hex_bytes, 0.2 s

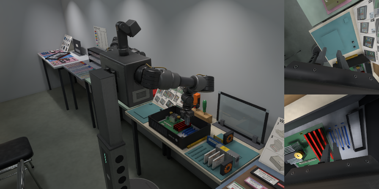R 277 977 1550, 0 100 0, 45 0 -89, 10. L -65 823 1916, 0 100 0, 100 0 -8, 33. Base. Camera 1054, -3 42 91, 100 7 0

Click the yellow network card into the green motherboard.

8F8A456FA7F8806B92C27800800800800800800B20800800800
